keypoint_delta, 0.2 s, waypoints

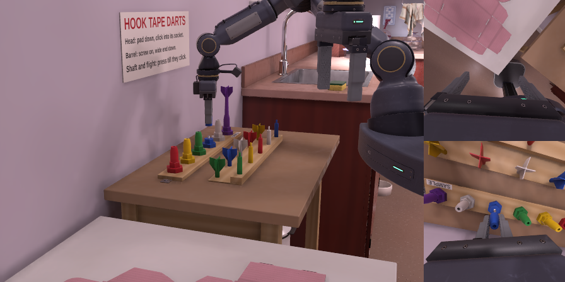R -12 326 1490, 0 100 0, -5 0 -100, 20. L 207 127 815, 0 100 0, -18 0 98, 110. Camera 1266, 0 26 97, 100 0 0

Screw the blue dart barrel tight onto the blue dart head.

R501517500499500480501500520 L500500500499500500500500500
